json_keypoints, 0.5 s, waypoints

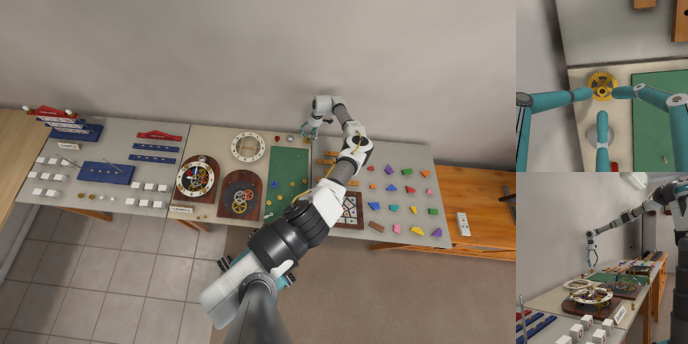R 391 -733 77, 1 -1 -100, -18 98 -1, 28, tips 0 -20 199, 17 11 199, -17 11 199. Base. Head -39 67. Camera 20 -51 1228, 30 -24 -92, -62 -78 0
{"arm": {"points": [389.9, -732.2, 197.3, 395.1, -756.7, 77.6, 386.6, -709.7, 77.1], "thumb": [0.0, -20.3, 199.4], "index": [17.4, 10.5, 199.2], "middle": [-17.2, 10.7, 199.1]}, "base": [0.0, 0.0, 0.000], "head": [-0.674, 1.170]}

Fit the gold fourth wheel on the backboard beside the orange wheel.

{"arm": {"points": [388.0, -732.4, 158.2, 393.9, -757.7, 38.6, 385.4, -710.5, 37.8], "thumb": [0.0, -19.5, 199.3], "index": [17.5, 10.5, 199.1], "middle": [-17.3, 10.8, 199.0]}}
